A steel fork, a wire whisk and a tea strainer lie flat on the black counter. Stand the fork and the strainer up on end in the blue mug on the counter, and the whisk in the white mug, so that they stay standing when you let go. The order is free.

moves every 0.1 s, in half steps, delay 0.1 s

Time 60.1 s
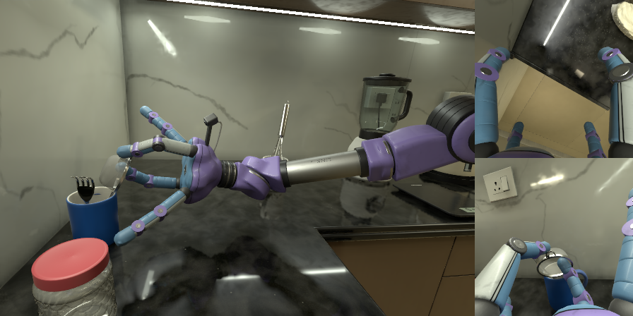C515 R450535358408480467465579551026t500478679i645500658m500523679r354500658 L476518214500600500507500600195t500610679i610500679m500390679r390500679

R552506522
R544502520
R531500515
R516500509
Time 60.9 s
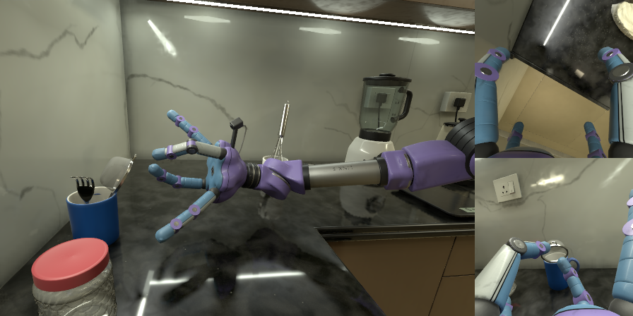C515 R462537364408480467465579551026t500478679i646500658m500523679r354500658 L476518214500600500507500600195t500610679i610500679m500390679r390500679

R521484508t500483500m500517500
R539472515m500516500
R552460520t500489500
R560452523
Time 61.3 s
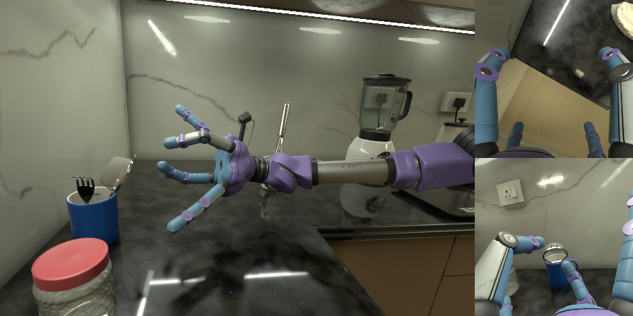C515 R468532366408480467465579551055t500462679i646500658m500537679r354500658 L476518214500600500507500600195t500610679i610500679m500390679r390500679

R559454520
R544466514
R526478509
R513488506
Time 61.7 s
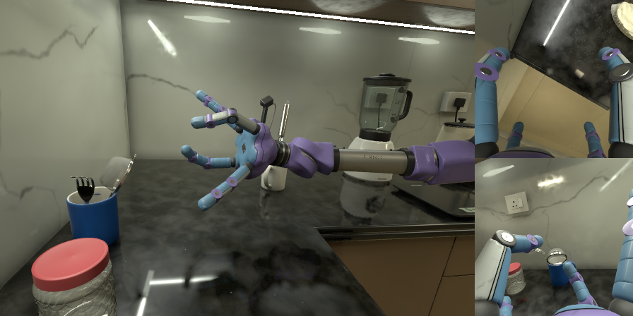C515 R479524369408480467465579551060t500460679i646500658m500540679r354500658 L476518214500600500507500600195t500610679i610500679m500390679r390500679

hold
hold
hold
hold
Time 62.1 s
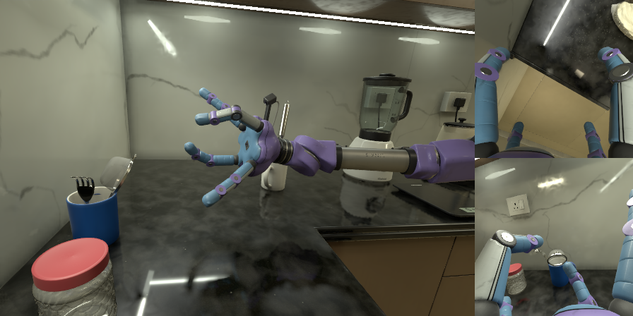C515 R480523370408480467465579551060t500460679i646500658m500540679r354500658 L476518214500600500507500600195t500610679i610500679m500390679r390500679

hold
hold
hold
hold
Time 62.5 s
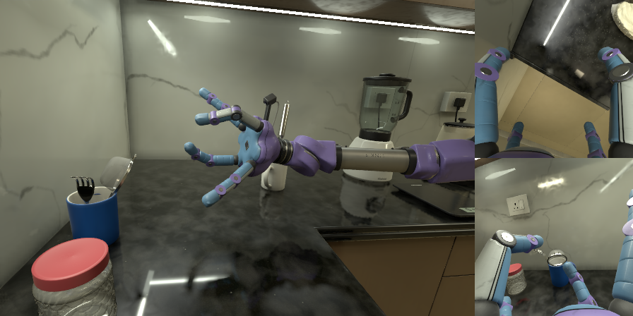C515 R480523370408480467465579551060t500460679i646500658m500540679r354500658 L476518214500600500507500600195t500610679i610500679m500390679r390500679

hold
hold
hold
hold
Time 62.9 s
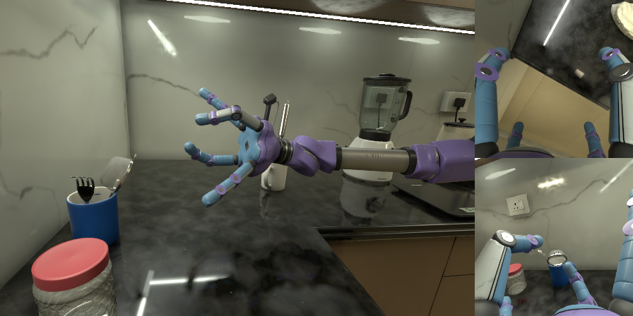C515 R480523370408480467465579551060t500460679i646500658m500540679r354500658 L476518214500600500507500600195t500610679i610500679m500390679r390500679

done
